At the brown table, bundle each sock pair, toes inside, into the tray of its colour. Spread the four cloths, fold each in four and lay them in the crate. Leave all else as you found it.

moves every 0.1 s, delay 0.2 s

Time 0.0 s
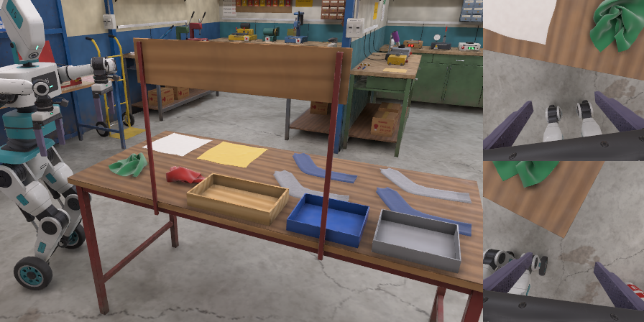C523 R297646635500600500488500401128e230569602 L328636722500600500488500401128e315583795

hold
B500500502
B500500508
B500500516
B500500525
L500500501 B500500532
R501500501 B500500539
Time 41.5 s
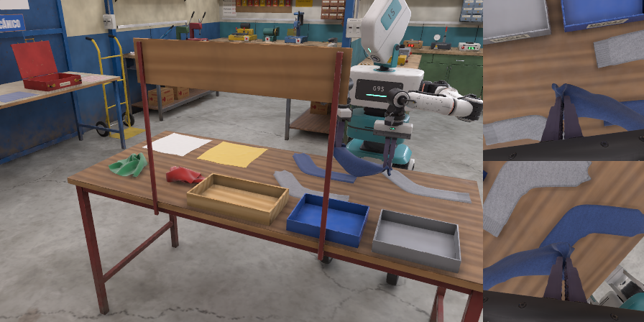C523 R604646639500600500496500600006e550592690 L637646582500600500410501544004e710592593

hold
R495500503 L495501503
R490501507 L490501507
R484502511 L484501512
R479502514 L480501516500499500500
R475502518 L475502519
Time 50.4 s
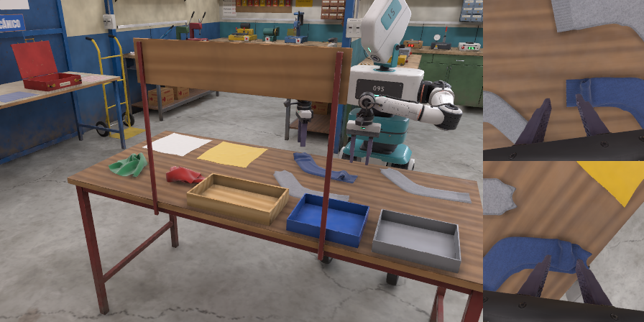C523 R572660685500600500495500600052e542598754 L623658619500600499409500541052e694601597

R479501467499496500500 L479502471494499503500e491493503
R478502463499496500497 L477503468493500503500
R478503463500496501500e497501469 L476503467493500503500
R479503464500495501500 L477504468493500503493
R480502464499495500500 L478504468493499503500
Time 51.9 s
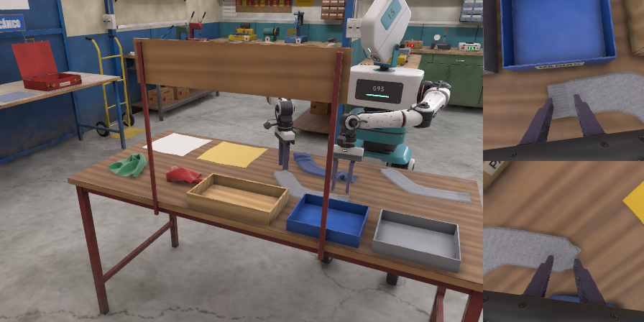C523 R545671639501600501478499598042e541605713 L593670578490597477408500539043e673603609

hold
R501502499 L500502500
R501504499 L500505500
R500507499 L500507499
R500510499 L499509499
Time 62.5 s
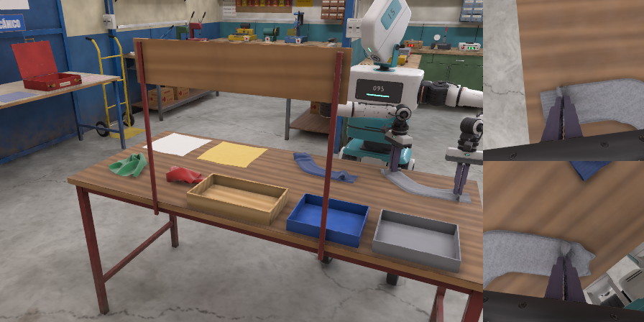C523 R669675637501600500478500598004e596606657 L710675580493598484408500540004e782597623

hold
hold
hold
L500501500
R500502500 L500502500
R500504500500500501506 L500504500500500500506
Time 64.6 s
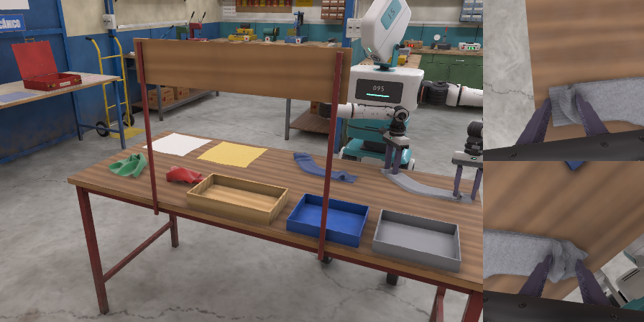C523 R669678643501600500479500598050e595607658 L717678579492598484408499540051e785596627

hold
R500495500 L501495500
R500488500 L501489500
R500482500 L500482499
R499478500 L499478500
R494476500 L498476500
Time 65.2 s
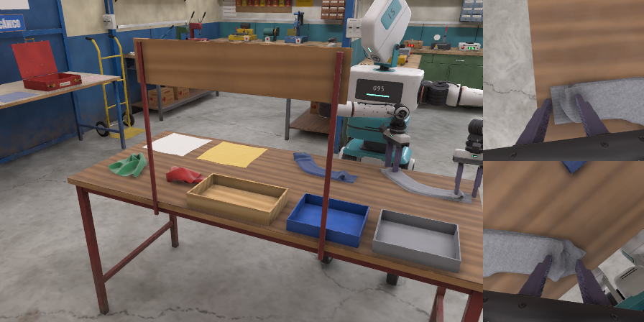C523 R669674643501600500479500598050e595606658 L717674579492598484408499540050e785595628

R487477500 L497477500
R478479499 L494479500
R471482499 L492482500
R466486499 L491486500
R467490499 L491490499
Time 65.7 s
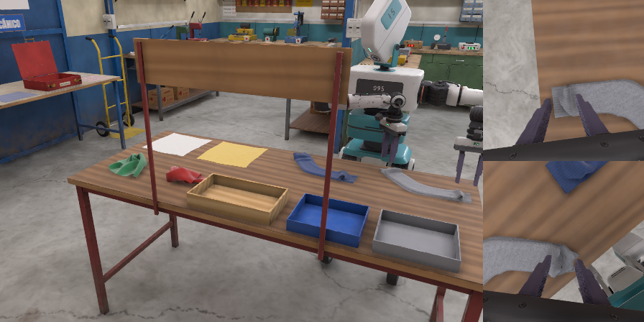C523 R662662643501600500479500598050e589600659 L715662579492598484408499540050e785595628

R473494500 L493494499
R480498500 L495497500
R489499500
hold
hold
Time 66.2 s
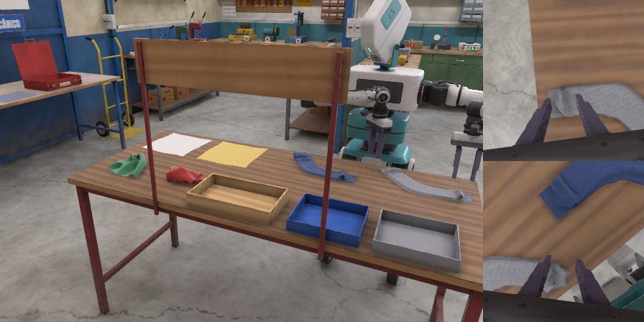C523 R647658643501600500479500598050e576598665 L711658579492598484408500540050e783595624

hold
B496500500
B483500500
B469500500
B461500500
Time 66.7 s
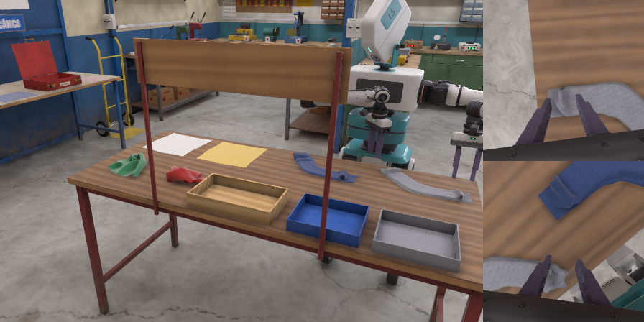C523 R647658644501600500479500598050e575598666 L712658580493598484408500540050e783595625

B463500500
B476500500
hold
hold
R499501498
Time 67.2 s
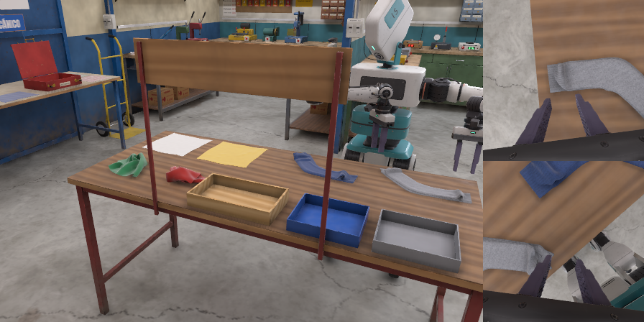C523 R656658659500600500478500598050e584598681 L721657595492598483408499540050e792595640

hold
hold
hold
R493500501 L497500501500502500500
R485500503500500500503 L494500503501503499500
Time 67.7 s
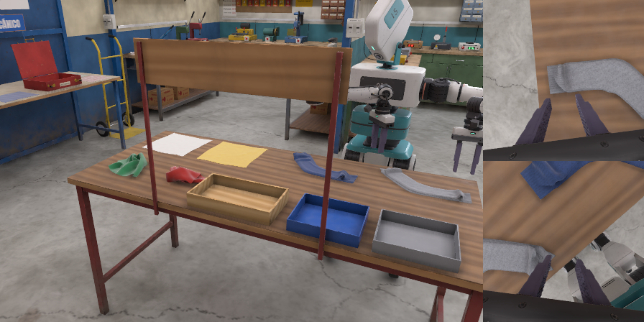C523 R656658658500600500479500598050e584598681 L720658594492598484408500540050e792595639

R476500505500501500500 L491500506502505498500
R468501507 L488501508502507498503
R462501509500501500500 L484501511503509498500
R459501510 L481501513503510498505
R458502511501501501500 L480501513503510498500
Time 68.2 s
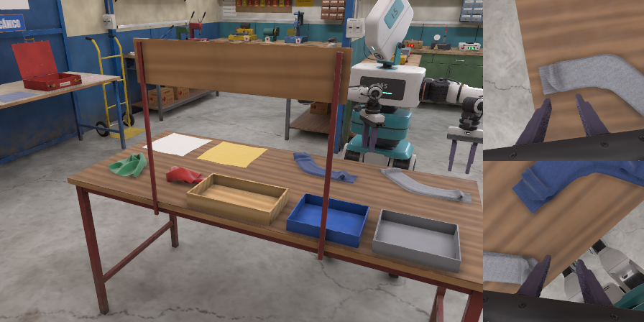C523 R643658661501600500479500598053e575599687 L716658597494599487413501548050e789596636

R459502512501502501504 L480502515503510498500
R460502513 L478502516503510498500
R461502514500501501500 L478502517503510497503
R463502514500502501500 L477503518503511497500
R464502515500502500503 L477503519504511498500
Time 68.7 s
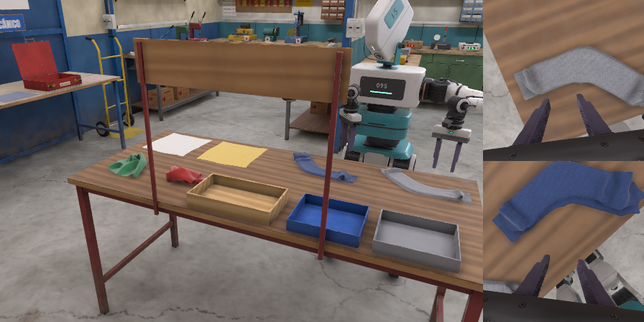C523 R621659668500600500482500598057e559600706 L704659605496600494424501565058e781599627

R464503515e485497540 L477503519504510498500
R465503515501501501500 L476503519502510498504
R467503516500502501500 L476504521501512498500e475502485
R468503517499502500504 L476505523500513499500
R469503518498502500500 L475506526498514500500
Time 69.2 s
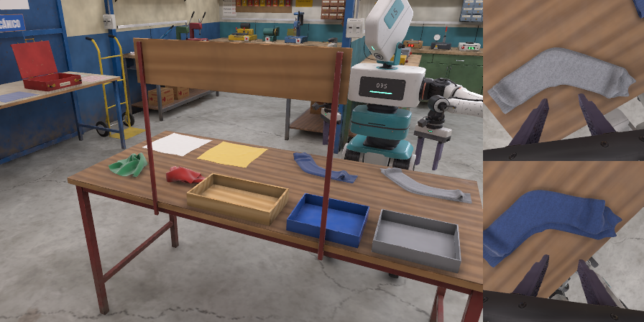C523 R601661676500600500485500599060e550600729 L691661616500600499439501579062e767602618

R471504519498502500500 L474508529498514500504
R473504520499502500500 L474508532499514499500
R474504520499503500503 L474509534499514499500
R477504519 L476509532499512500500
R481503516499501500500 L480508528499510500500
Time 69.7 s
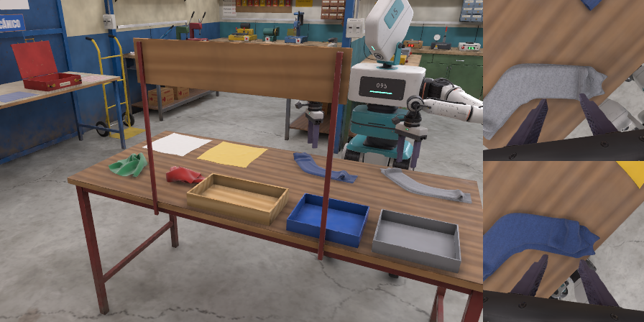C523 R585663687501600496489504599067e548599753 L677665632502600497462504592066e749605611

R486502512499501500500 L485506521499508500500
R491502509499501501500 L489504515500506500500e480501499
R495501505 L494502508e491498499
hold
R500500500
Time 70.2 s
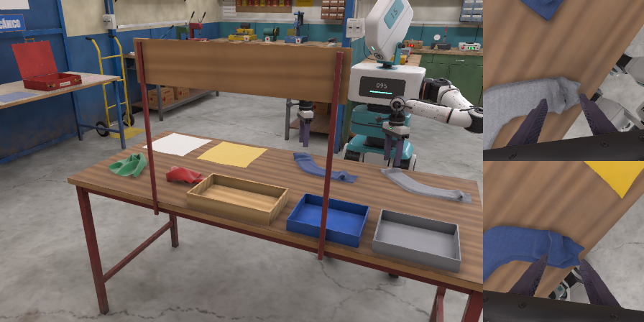C523 R577664694500600494491506599067e551598769 L669668644502600494477506597066e731608609

hold
L500500500500500500505
L500503499
L500506499500501500514
L500510499
L500513499
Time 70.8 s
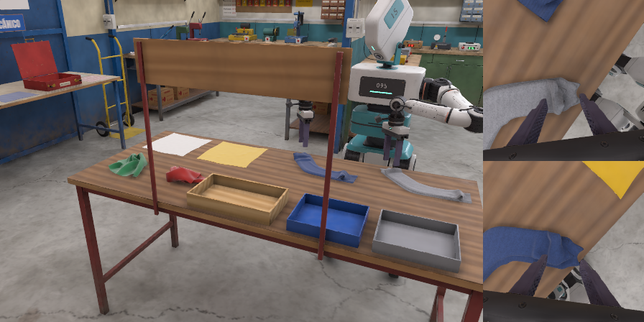C523 R577664695500600494491506599067e551598769 L668669645501600495477506597066e731608609

L500515499
L500514500
L500511500
L501508500
hold
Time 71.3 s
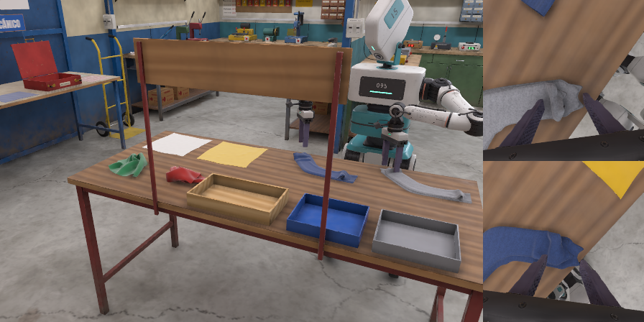C523 R577664695500600494491506599067e551598769 L668676644502600495478505597080e732612610

hold
L499500500
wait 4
L500501500
hold
L500501500
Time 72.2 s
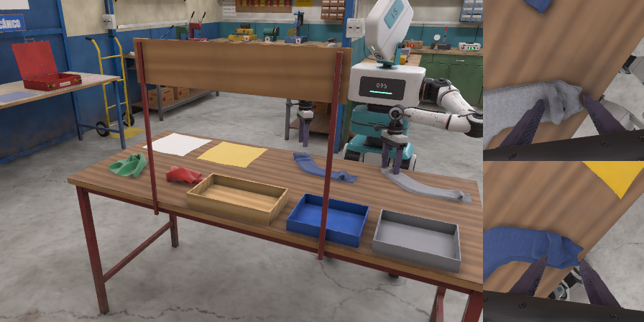C523 R577664695500600494491506599067e551598769 L669678644501600495478506597080e732613610

L500501500
L500501500
L500501499500500500490
L501500497
L501500495500500500480
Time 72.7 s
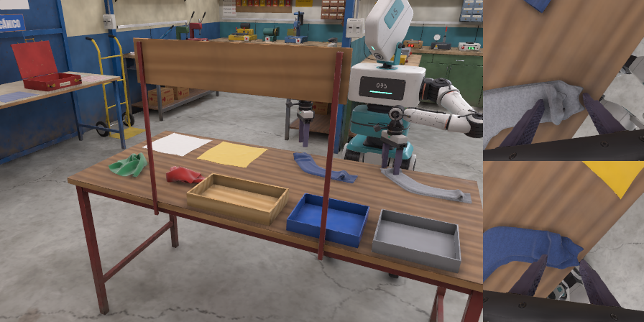C523 R577664695500600494491506599067e551598769 L669678644501600495478506597080e732613610

L501500495
L501500495500500500490
L501499495
L501500495500500500491
L502500495
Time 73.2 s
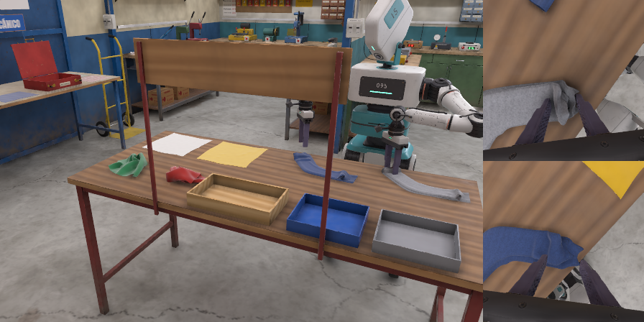C523 R577664695500600494491506599067e551598769 L669678642501600495478506597050e734613610

L502500495500500500490
L501500495
L501500495500500500490
L501500495
L501500496500500500491
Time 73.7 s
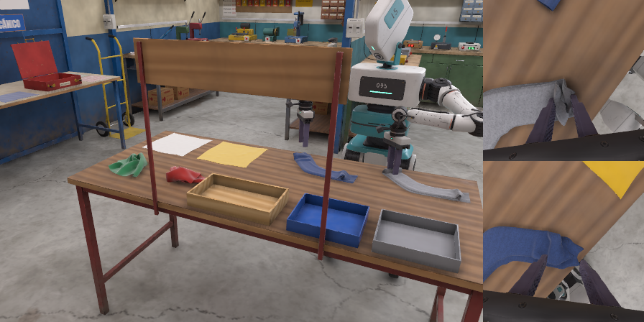C523 R577664695500600494491506599067e551598769 L670678639501600495478505597031e736612610

L501500496
L501500495500500500494
L501501495500500500494
L501502496
L501503498
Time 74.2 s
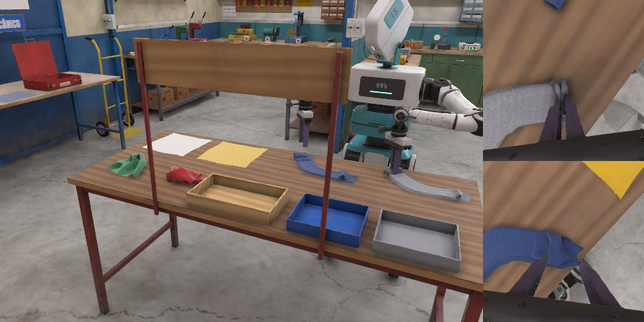C523 R577664695500600494491506599067e551598769 L670678637501600495478505597008e738612610

L501503499
L501503500
hold
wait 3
L500498499501500500500
L501496498502499500500
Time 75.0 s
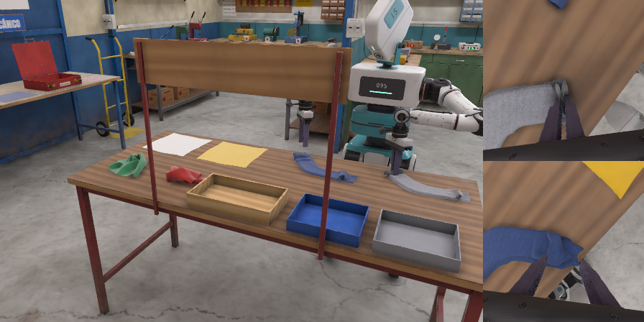C523 R577664695500600494491506599067e551598769 L670678636501600495478506597008e739612610

L502492496503499501500
L502488495504499502500
L502485494504498502500
L502484492505498502500
L503485491507498502500
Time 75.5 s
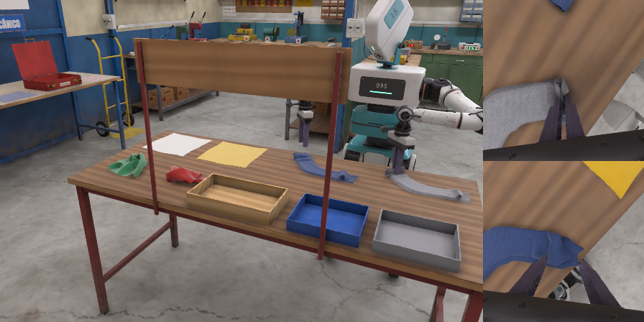C523 R577664695500600494491506599067e551598769 L671675634500600499477501597008e742610610

L504486490509498503500
L505488488510497504500
L505489487510497504500
L505492486510497503500
L505494486510497504500
